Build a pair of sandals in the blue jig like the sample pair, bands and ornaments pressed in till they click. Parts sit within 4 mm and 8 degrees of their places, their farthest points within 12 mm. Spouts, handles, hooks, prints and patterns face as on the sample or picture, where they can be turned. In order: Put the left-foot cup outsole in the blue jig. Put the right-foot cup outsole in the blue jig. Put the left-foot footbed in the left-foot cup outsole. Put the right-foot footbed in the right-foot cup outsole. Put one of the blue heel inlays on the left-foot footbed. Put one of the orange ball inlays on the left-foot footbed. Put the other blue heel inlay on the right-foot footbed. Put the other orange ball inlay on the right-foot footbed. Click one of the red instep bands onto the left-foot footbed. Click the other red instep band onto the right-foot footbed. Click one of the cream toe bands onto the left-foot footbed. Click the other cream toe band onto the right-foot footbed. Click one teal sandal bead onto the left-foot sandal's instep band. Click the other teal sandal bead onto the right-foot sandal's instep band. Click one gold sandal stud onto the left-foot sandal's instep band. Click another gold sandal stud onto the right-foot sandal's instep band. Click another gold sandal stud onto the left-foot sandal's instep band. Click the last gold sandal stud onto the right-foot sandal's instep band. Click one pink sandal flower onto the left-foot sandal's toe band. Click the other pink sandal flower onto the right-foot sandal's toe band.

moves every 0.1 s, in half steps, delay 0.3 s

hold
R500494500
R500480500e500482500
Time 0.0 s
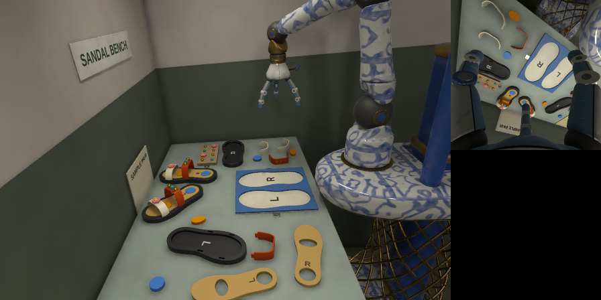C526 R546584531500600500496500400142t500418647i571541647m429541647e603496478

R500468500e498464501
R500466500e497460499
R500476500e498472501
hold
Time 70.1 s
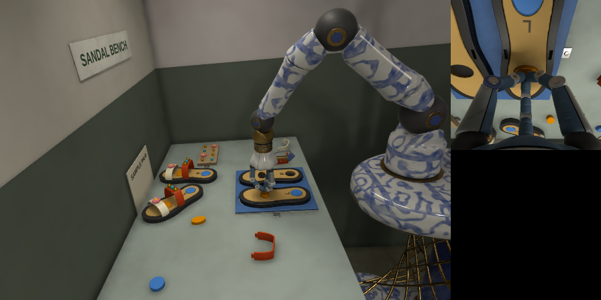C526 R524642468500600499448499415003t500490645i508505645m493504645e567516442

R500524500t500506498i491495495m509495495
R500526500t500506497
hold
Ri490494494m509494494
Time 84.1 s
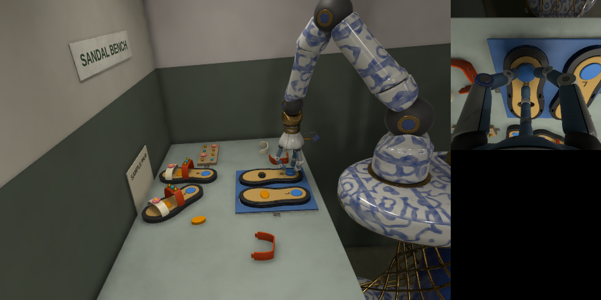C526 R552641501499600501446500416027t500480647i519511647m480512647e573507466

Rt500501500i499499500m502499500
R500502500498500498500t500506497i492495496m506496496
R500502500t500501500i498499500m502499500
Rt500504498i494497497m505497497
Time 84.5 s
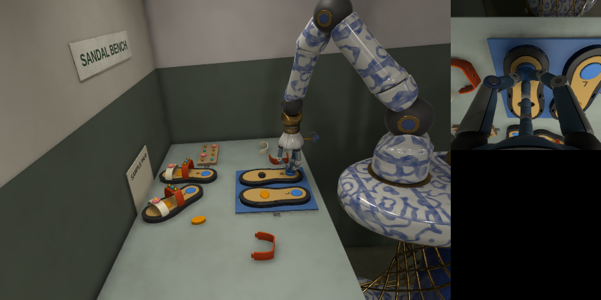C526 R552641501499600501446500416010t500488647i512507647m489507647e572507466

R500508500t500507497i491495495m509495495
R500518500t500498501i501501501m499501501
R500524500
R500524500
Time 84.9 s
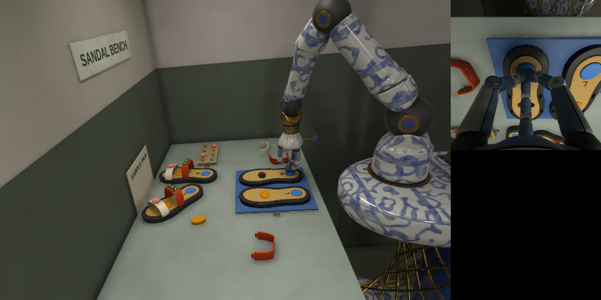C526 R552641501499600500446499416001t500492645i507504645m492504645e572508466

R500524500i502501501
R500528498
R500530498t500497502i503501502
Rt500497501i502500501
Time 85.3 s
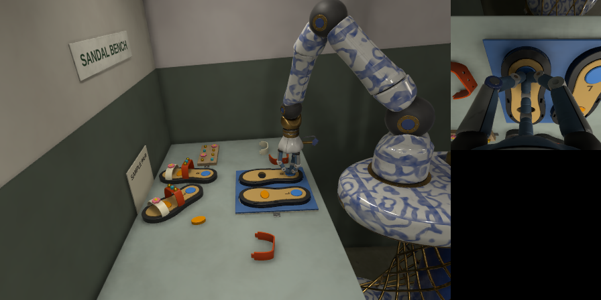C526 R552645501499600500446499416002t500491646i507505646m492505646e570510468

Rt500503499i495496498m505497498
Rt500508496i489493493m511493493
R500524498t500510496i486491492m513492492
R500506498t500505498i491494495m509495495
R495488497500500500500t500497501i501500500m499500500
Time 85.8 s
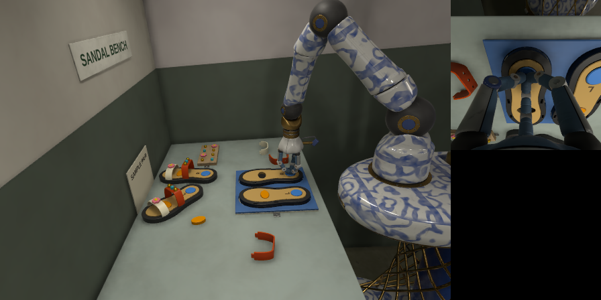C526 R552645501499600500446500416000t500492644i507505644m493504644e570510469

R475470483500502500500t500486503i512506503m488507503
R451460468500504500500t500481502i517510502m483510502
R428472457500506500500t500480502i519511502m482511502
R417488451500506500500m488507501e464508444
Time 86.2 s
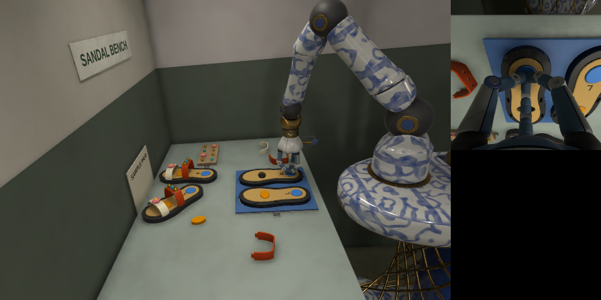C526 R551644500499600500446500416001t500491644i507504644m493504644e570510468

R412496445500506500500
R412498443500508502500
R414502445500508502500
R412502445498506500500
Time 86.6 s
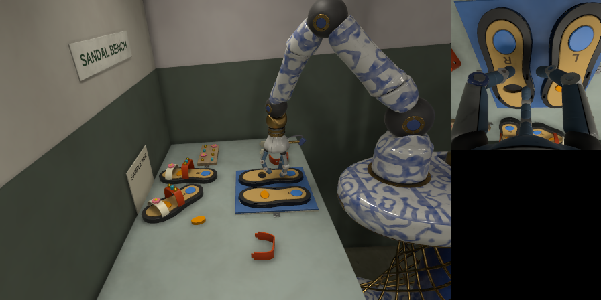C526 R535639491500600500443500418043t500470647i526515646m475515647e566509456

R412502445498506500500
R412502445500506502500
R414502445500506502500
R412500445500506502500e466538458
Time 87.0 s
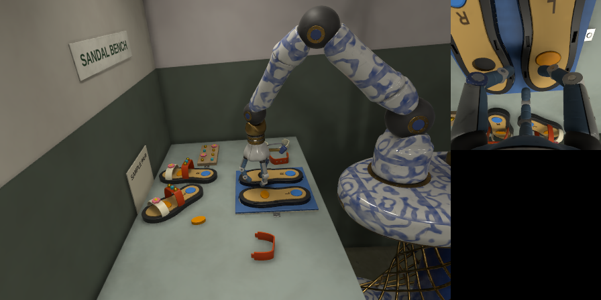C526 R516639478500600500438500421046t500469647i527516647m474515647e558513446

R412500447500508502500
R414502445500508502500
R414502445498506502500
R412502445498506500500
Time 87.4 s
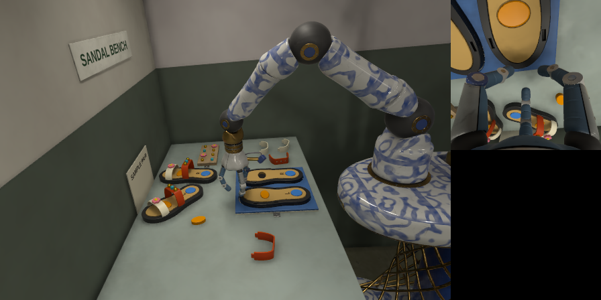C526 R500639468500600500435500424046t500469647i527516647m473515647e551521437

R414506447500506500500
R418510449500506502500
R436520458
R456526472498504502500
